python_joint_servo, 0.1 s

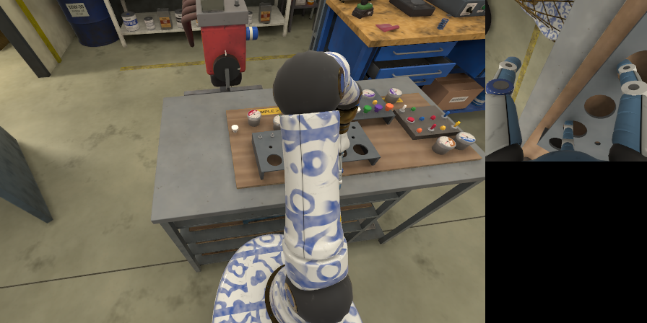R joints -9 35 -46 106 20 62 -45, 404 -192 931, -24 1 -97, 97 0 -24, 142, tips 0 -82 147, 71 48 145, -72 48 145. Torso joints 526. Base. Camera 15 140 1542, 60 -9 -80, -14 -99 0
arm.servo_j([-0.165, 0.611, -0.806, 1.848, 0.345, 1.086, -0.788])
arm.gripper.move(0.142)
arm.move_thumb(0.000, -0.082, 0.147)
arm.move_index(0.071, 0.048, 0.145)
arm.move_middle(-0.072, 0.048, 0.145)
torso.move(0.526)
base.move(0.000, 0.000, 0.000)

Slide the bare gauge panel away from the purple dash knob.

arm.servo_j([-0.187, 0.593, -0.839, 1.898, 0.343, 1.070, -0.808])
arm.gripper.move(0.141)
arm.move_index(0.070, 0.041, 0.147)
arm.move_middle(-0.069, 0.041, 0.147)
